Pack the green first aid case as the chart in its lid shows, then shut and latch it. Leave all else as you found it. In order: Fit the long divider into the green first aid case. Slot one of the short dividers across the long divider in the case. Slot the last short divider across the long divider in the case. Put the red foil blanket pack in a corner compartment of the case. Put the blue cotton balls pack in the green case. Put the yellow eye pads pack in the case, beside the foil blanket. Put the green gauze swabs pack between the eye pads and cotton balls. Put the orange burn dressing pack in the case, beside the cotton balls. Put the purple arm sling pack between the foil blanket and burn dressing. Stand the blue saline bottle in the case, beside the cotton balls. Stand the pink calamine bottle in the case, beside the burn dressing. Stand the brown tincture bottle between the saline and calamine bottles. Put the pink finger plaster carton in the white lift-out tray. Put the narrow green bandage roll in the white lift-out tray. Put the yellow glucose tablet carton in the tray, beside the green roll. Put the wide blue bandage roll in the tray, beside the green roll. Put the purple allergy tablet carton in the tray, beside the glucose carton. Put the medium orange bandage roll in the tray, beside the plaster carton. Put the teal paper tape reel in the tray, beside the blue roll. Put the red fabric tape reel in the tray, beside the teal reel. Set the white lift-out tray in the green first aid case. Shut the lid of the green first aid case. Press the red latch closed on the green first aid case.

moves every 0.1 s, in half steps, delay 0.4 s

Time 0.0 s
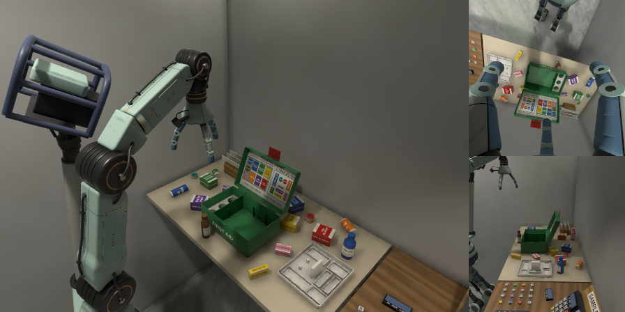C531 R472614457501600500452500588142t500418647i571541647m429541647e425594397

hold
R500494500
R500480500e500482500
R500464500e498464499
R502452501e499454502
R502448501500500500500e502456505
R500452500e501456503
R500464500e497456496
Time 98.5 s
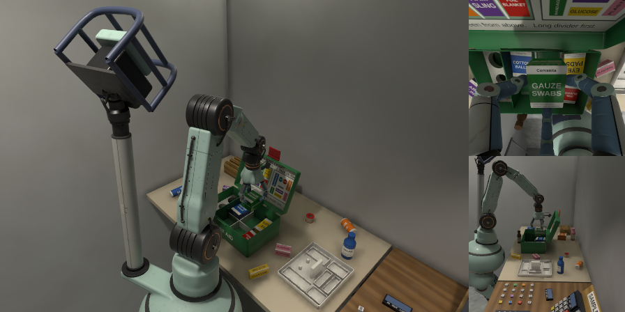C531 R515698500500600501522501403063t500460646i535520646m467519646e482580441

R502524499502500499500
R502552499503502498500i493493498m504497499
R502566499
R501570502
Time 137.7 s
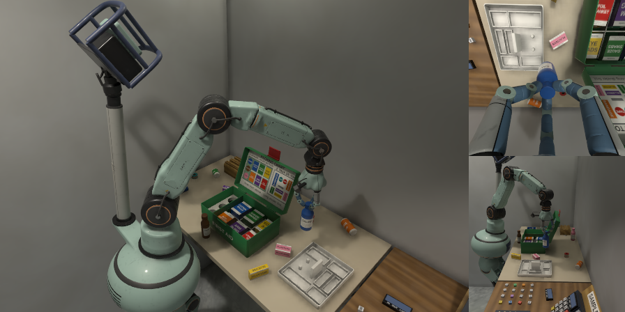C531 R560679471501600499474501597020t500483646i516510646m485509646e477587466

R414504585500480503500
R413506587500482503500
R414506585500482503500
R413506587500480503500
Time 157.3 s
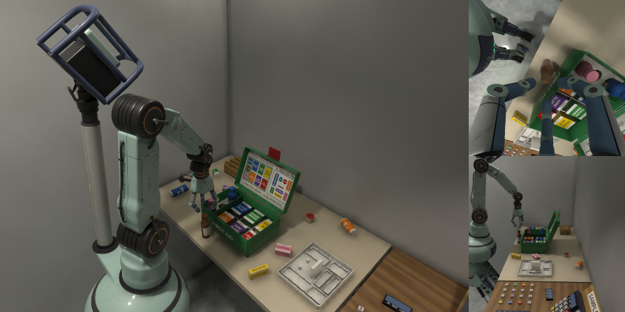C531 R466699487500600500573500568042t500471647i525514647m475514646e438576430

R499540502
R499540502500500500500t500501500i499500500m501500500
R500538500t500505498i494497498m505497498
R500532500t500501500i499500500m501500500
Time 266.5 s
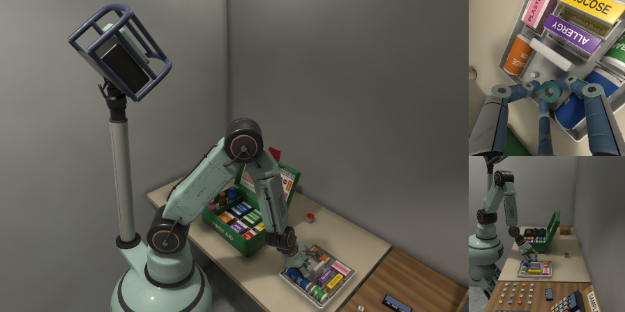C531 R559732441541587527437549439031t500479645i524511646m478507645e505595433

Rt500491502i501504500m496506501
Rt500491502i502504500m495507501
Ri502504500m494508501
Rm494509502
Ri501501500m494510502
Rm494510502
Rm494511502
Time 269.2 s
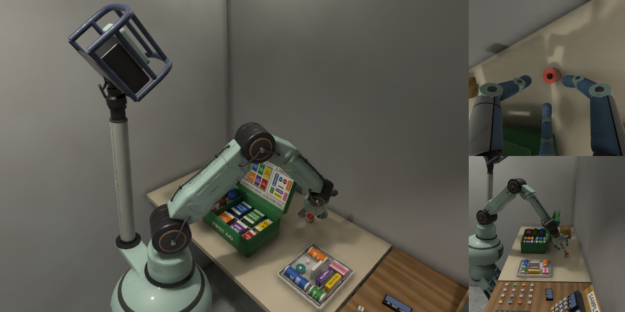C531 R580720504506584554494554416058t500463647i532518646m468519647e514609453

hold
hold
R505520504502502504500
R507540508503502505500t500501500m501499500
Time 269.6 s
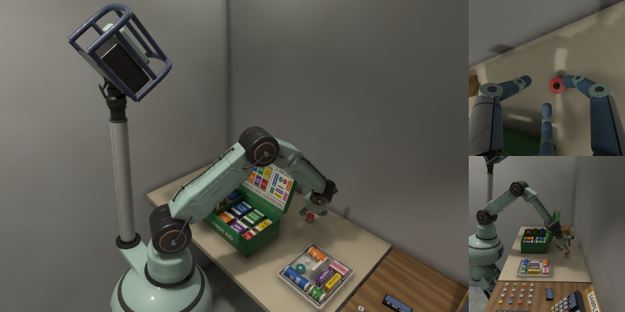C531 R581722509504583556498556417058t500463647i532518646m468519647e516612454

R504546511t500505499i495497499m506496499
R501540511t500501500i500500501m501499500
R501522506500500500500t500504499i496497499m505497499
R499508502t500499500i501500500m499501500
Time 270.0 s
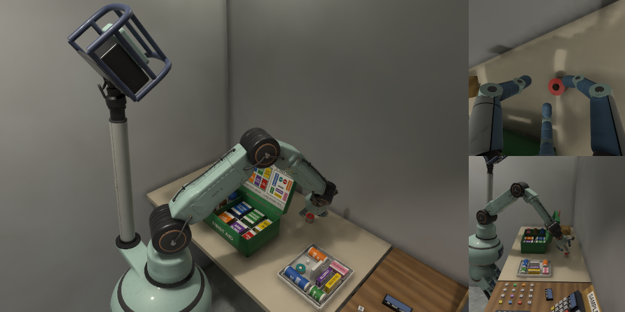C531 R581725509503582557497557418058t500463647i532518646m468519647e517614455

hold
Rt500505501i496498501m504498501
Rt500511501i491495501m510494501
Rt500511500i490495500m510494500
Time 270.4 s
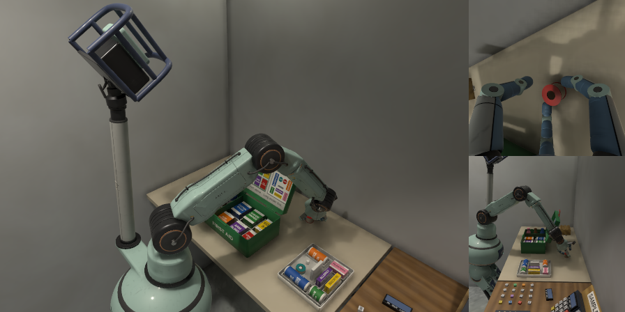C531 R581732511502582557496557418051t500466646i529517646m471517646e521620456

Rt500503499i496498499m504497499
Rt500503498i493497497m507497496
Rt500503498i492496496m509497496
hold
Rm508498497
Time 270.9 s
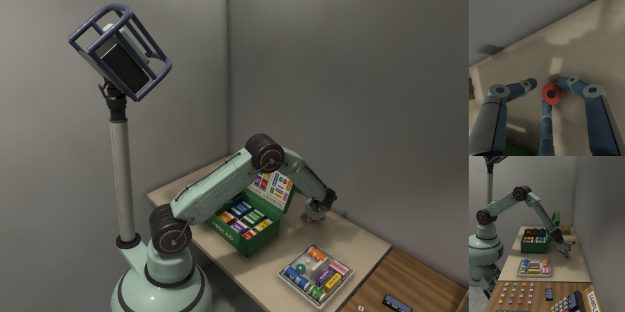C531 R581732511502582557496557418036t500476647i524513647m476512648e521620456

hold
hold
hold
hold
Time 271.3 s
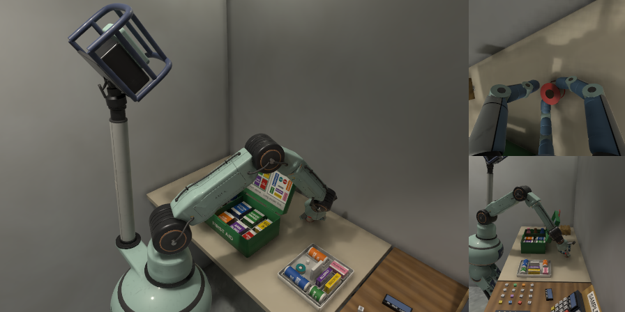C531 R581732511502582557496557418033t500478645i524511646m477511646e521620456

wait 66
R499478492
R498458483498496499500
R495456471491480493500
R491466463483462486500
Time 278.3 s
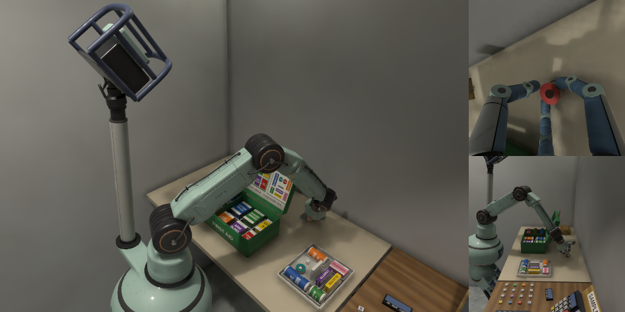C531 R581732511502582557496557418032t500479645i524510646m477510646e521620456

R489474453478446483500
R486478443474436482500
R484480439474430484500
R483484441477428487500
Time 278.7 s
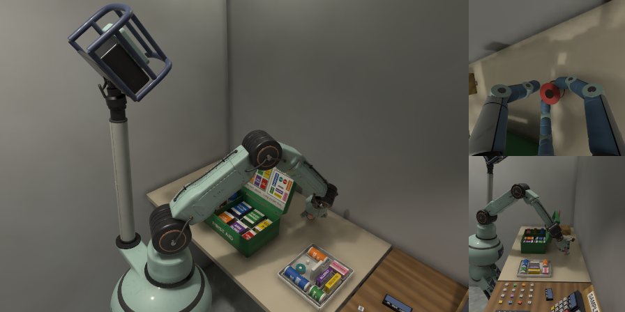C531 R580725506500584554507554416032t500479645i524510646m477510646e517613454

R484490439481428492500
R486494438481426498500
R484498436482424501500
R483500438485424503500
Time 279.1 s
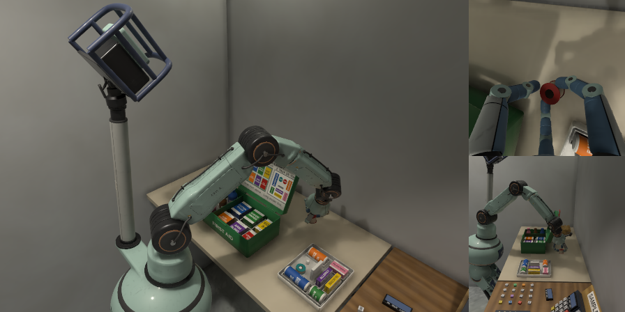C531 R577720493490593535554534423032t500479645i524510646m477510646e515610452

R483502438487424510500
R484502436489424514500
R484502436491426518500
R483502438493428522500
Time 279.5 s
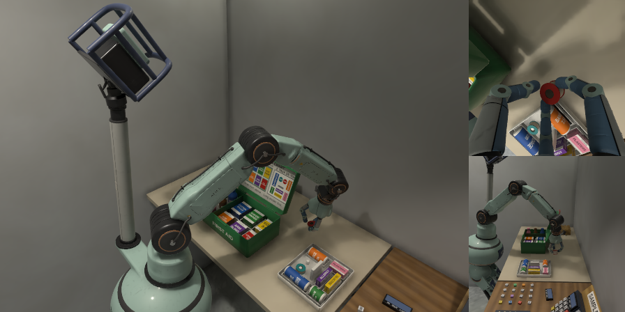C531 R574719481480597515586525455032t500479645i524510646m477510646e516611452

R483504438496426528500
R483504441498430529500
R487510449499438530500
R488518460500448528500
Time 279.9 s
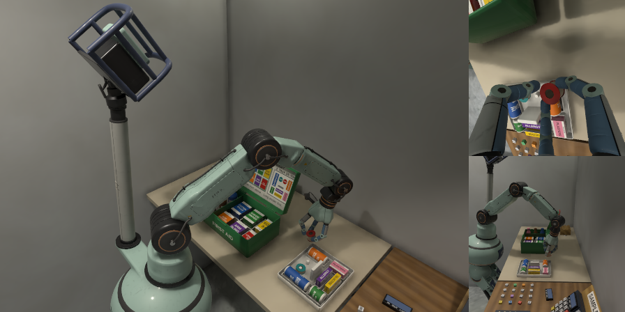C531 R569719464467594490593534512032t500479645i524510646m477510646e519614452

R493530474499470517500
R494536485
R498524493
hold
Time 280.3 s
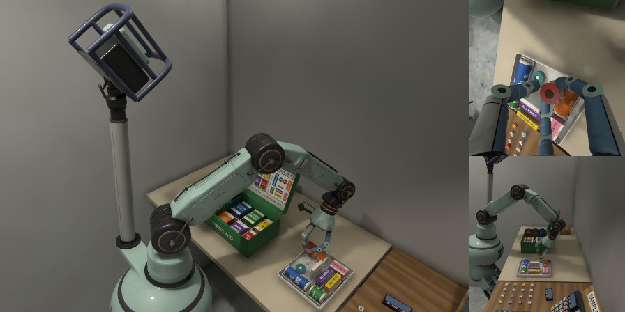C531 R566720451458586470567552553032t500479645i524510646m477510646e522619452

hold
hold
hold
hold
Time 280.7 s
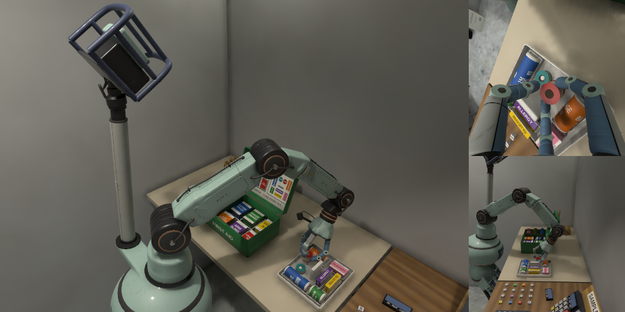C531 R565726448456583466559556558032t500479645i524510646m477510646e524622452

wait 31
R503504502
R506506502
R506506502
R504510501
R504514501
R502518501
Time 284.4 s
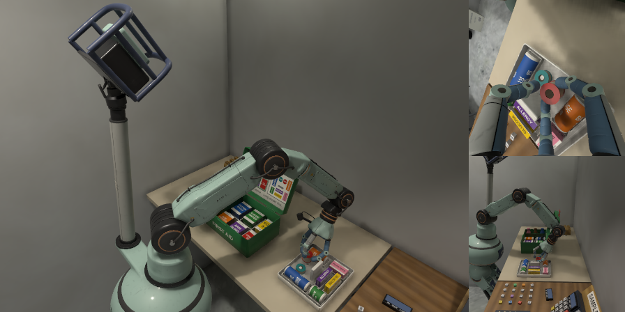C531 R565726448456583466560555558032t500479645i524510646m477510646e524623453

R500520500
R500520500
R500512500
hold
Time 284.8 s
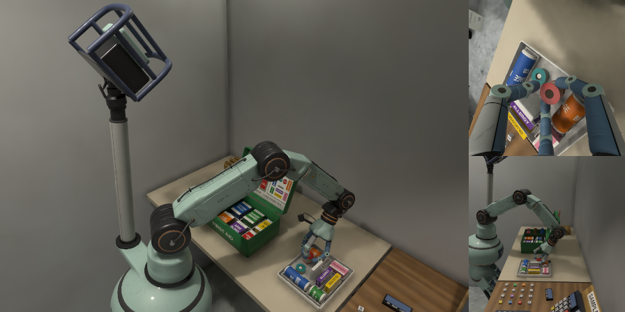C531 R566728449456583466560555558032t500479645i524510646m477510646e525625453

hold
hold
hold
hold
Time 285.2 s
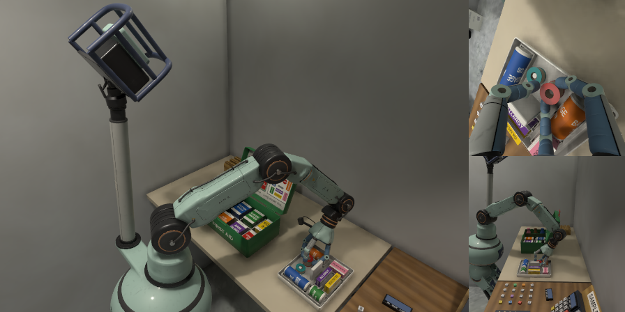C531 R566732449456583466560555558032t500479645i524510646m477510646e526627453

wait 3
Rm507499498
Rt500497501i495501499m504501499
Rt500493501i500503500m499504500
Rt500490502i503505501m496506501
Ri504505501m496506501
Ri503505501m496505501
Rt500498500i503504500m498502500
Ri503504501
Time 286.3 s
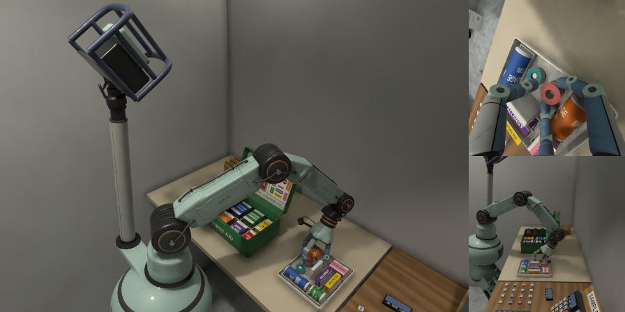C531 R566732449456583466560555558037t500474646i525512646m476511646e526627453

Ri504504501
hold
hold
R503476502i504504501
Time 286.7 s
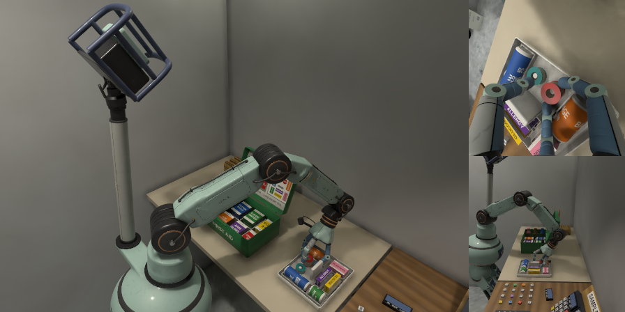C531 R566732449456583466560555558047t500468647i526515646m472516647e526627453

R506450505502500497500t500495500i508507500m496502500
R507428495516500480500i505503500
R505422478531500461500i502500499
R507432447541502448500i499498500
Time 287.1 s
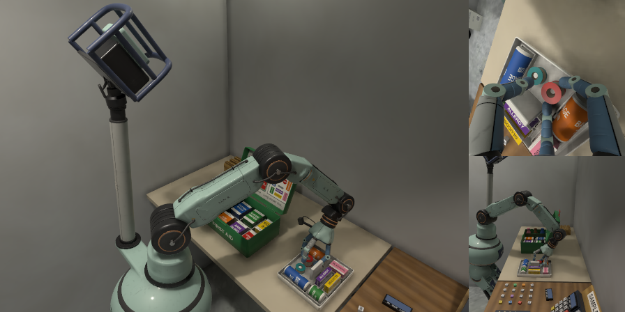C531 R566731449456583466560555558048t500468646i528516647m472516646e526627453

R511454425542502447500
R511482437531502461500
R509504463516502477500
R506508487506500489500
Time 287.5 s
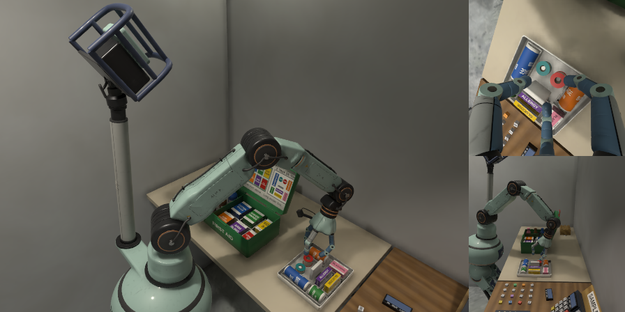C531 R569715444480597485570525566058t500463646i533520647m469518647e512603444

hold
hold
hold
hold
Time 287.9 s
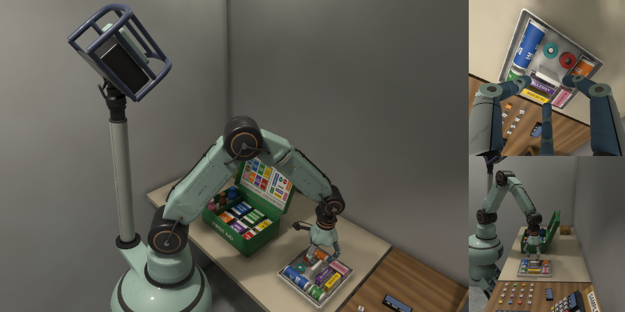C531 R571713435500600500573500568058t500463646i532519647m468518647e504595436

R499518502
R498534503
R499540502
R499540502i499499500
R499536502t500504499i494496498m506497498
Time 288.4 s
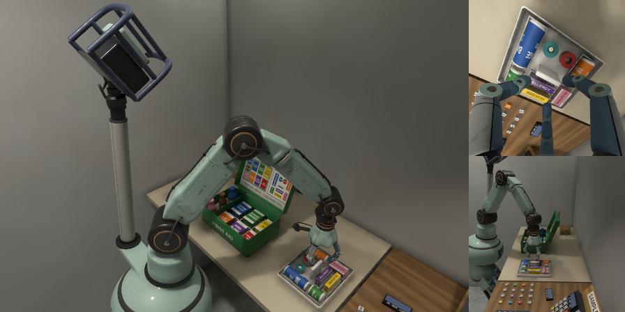C531 R571714435500600500573500568058t500463646i532519647m468518647e504596436

R500530500t500503500i498499500m502499500
R500518500t500506499i493496498m507496498
Rt500510497i488493496m512493496
R500498500500500500500t500499501i502501501m498501501
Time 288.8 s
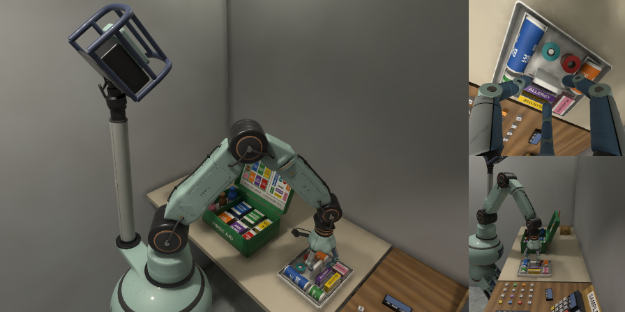C531 R571722436500600500573500568058t500463646i532519647m468518647e508598436

Rt500497501i499499502m500499502
Ri500500503m499500503
hold
Ri495497500m504498500
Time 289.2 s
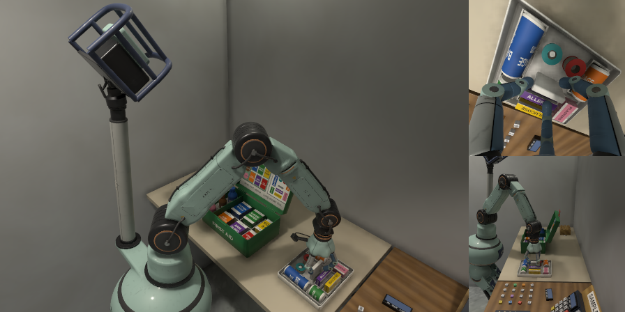C531 R571726436500600500573500568043t500469645i524514645m476514644e510600437

Ri495497500m505498500
Ri495497500m505498500
Ri495497500m504497500
Ri495497500m504497500
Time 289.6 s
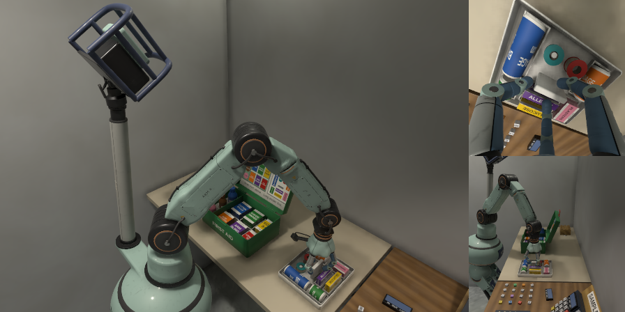C531 R571726436500600500573500568043t500466646i523513647m476514647e510600437

Ri495497500m504497500
Ri495497500m505497500
Ri495497499m505497500
Ri494497499m505497500
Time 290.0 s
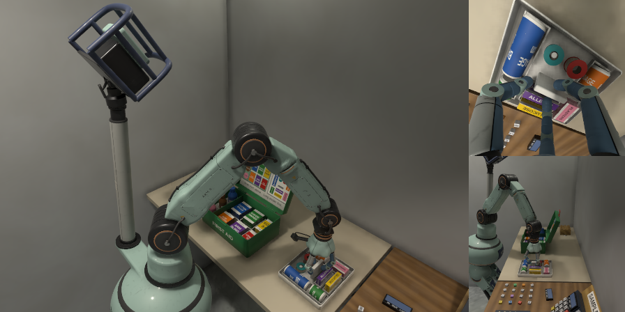C531 R571726436500600500573500568034t500466646i517510647m481511647e510600437

Ri499500499m505497500
Rt500503500i496498498m504498498
Rt500508498i490495494m510495494
R500502500t500513496i483491490m516492490
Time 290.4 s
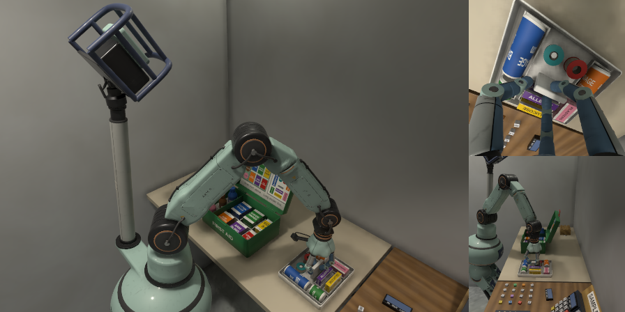C531 R571726436500600500573500568027t500466646i512507647m486508647e510600437

Rt500513495i480490487m518491488
hold
Ri481491488
Rm518492489
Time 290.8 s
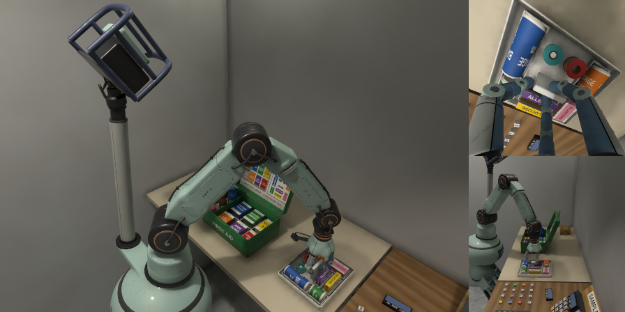C531 R571726436500600500573500568022t500469646i512505646m488505646e510600437

hold
hold
R499474502
R495450506500502500500
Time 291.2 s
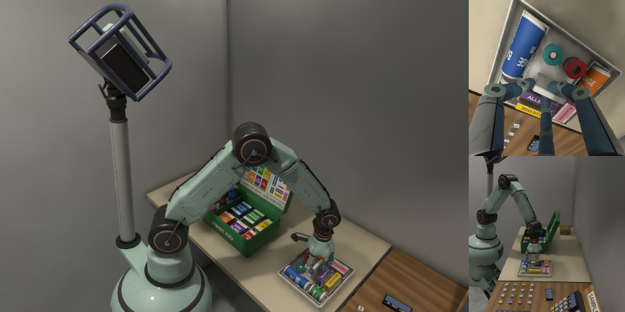C531 R571726436500600500573500568020t500471645i511504646m489505646e510600437

R481434518500514500500
R464424533500530500500
R448414546499542502500
R439410554500548503500
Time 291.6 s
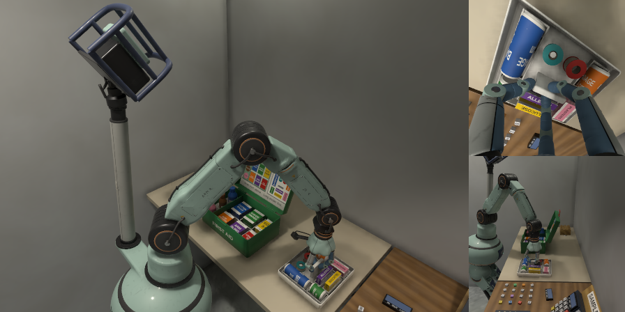C531 R570721436500600500574500567020t500471645i511504646m489505646e507598437

R434410557502550501500
R433410559500552500500
R433414559499554502500
R429420564500556503500i480492489m518493489
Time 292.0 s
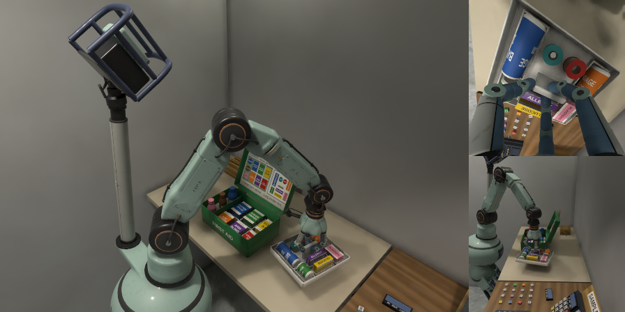C531 R560703446500600500590500543020t500471645i511504646m489505646e491587439

R421438570502558501500
R415462578502560501500
R408488583500560503500
R410516582500558503500
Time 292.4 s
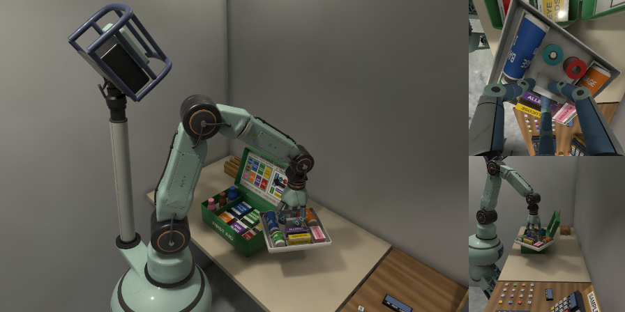C531 R545684459500600500600500504020t500471645i511505646m489505646e471579439

R415534578502554501500
R416546577502552501500
R422550573502550501500
R436548561502542501500t500510497i480492487m519493489
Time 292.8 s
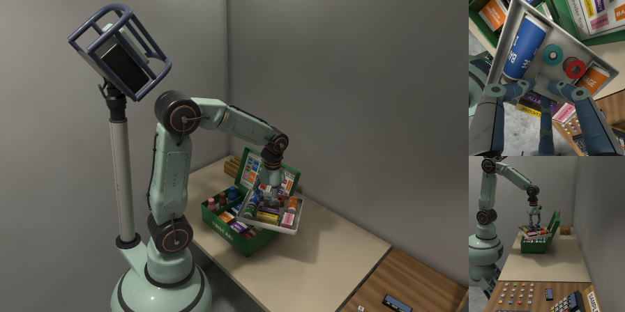C531 R528680474500600500594500465020t500471645i511505646m488505646e461577437

R459548542502526501500
R484542520502510501500
R497526508
hold
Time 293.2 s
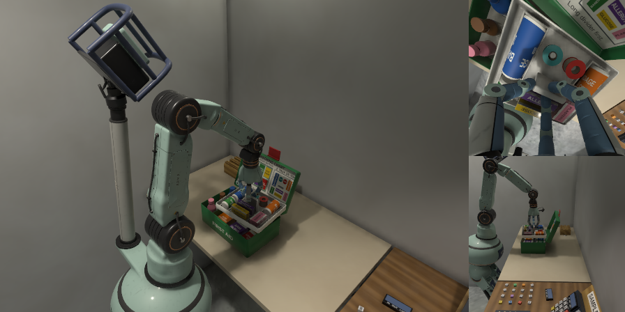C531 R511690491501600500574500432020t500471645i511505646m488505646e460577438

R500500500
hold
hold
hold
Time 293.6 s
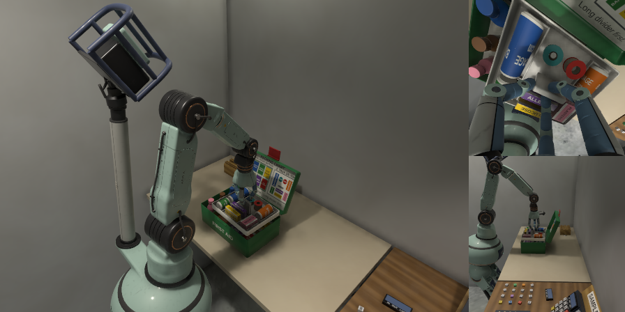C531 R507697495500600501568500427020t500471645i510505646m488505646e464579443

hold
R497504500501498496500
R496508499505498491500m520494488
R492512494508498486500
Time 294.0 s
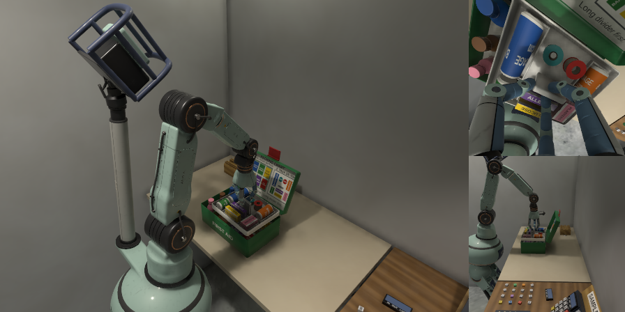C531 R507698495500600501568501427020t500471645i510505646m488505646e464579443

R492518488510498487500
R497522495502500497500
R504526501494500508500
R508528506491500511500
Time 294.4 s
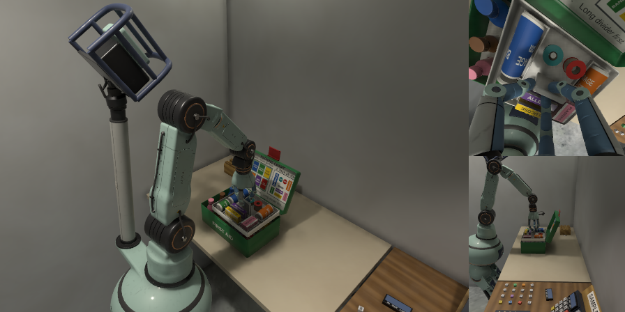C531 R507699495505600503569499427020t500471645i510505646m488505646e463578443

R505528507493500505500
R503528502496500502500
R502524501498500503500
R502514501
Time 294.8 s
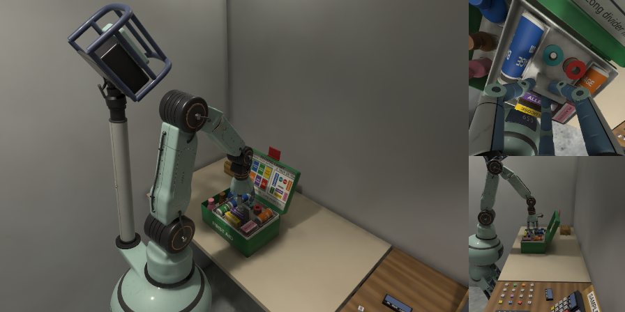C531 R507705494504600503569499428020t500471645i511505646m488505646e466580446

hold
hold
hold
hold
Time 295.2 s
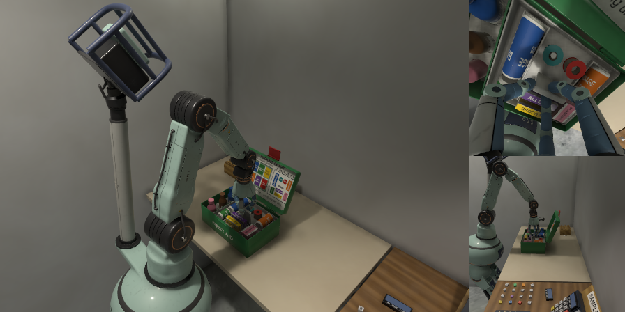C531 R507711495502600500569499428020t500471645i510505646m488505646e470582451

R500500500t500505499i489496495m511497495
Rt500501500i499500500m501500500
Rt500498500i502501500m498501500
Rt500496500i503502500m497502500
Rt500489500i514508499m486509499
Rt500487501i522514499m479514499
Rt500493501i517511500m484510500
Rt500501500i509506500m492505500
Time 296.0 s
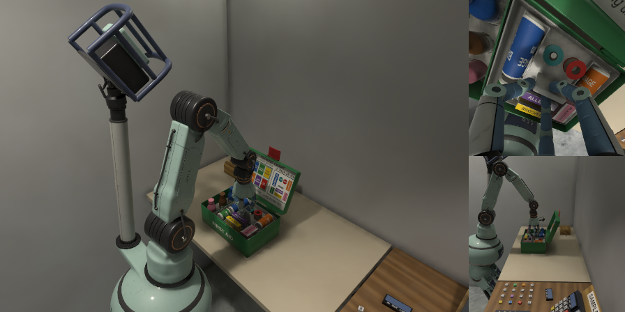C531 R507711495502600501569499428023t500470646i512506647m487506647e470582451

Rt500507500m499501501
hold
Rm500501501
Rt500501500
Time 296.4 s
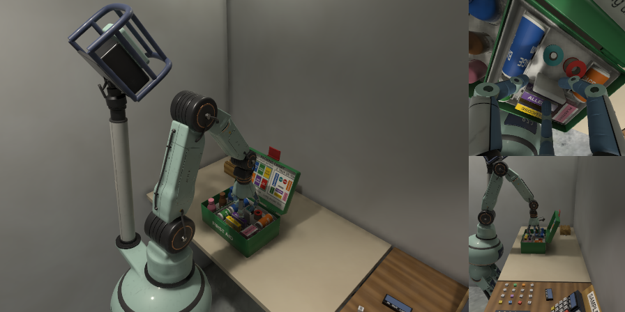C531 R507711495502600500569499428059t500458647i530517646m469517646e470582451

hold
R500490500
R500468500
R500442500
